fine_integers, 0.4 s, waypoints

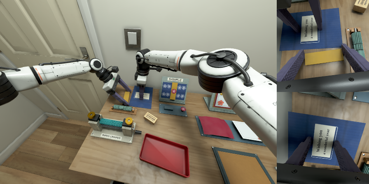R 590 -13 13, 0 0 -100, -99 15 0, 64. L 557 79 22, 0 -56 -83, -100 5 -3, 103. Base. Head 1 44. Camera 152 2 454, 72 2 -69, 2 -100 0
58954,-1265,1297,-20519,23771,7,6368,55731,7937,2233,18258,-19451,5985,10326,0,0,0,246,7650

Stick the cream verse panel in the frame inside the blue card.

58952,-1266,495,-20502,23754,82,6372,55742,7940,2229,18257,-19452,5984,9800,-45,0,0,229,7647
